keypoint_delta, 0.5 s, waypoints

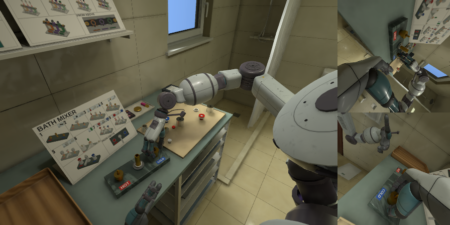R -73 633 608, 0 100 0, -63 0 -78, 44, tips 21 26 154, 34 90 155, 9 90 154. L -59 532 334, 51 -52 68, 4 -78 -63, 119, tips 21 14 152, 30 -130 154, 6 -130 154. Base. Camera 1504, -1 56 83, 100 1 0

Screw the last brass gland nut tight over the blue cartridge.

R498501503438499514563499485t500500500i500501500m500499500 L500501500500499499500498500t500500500 B500500500
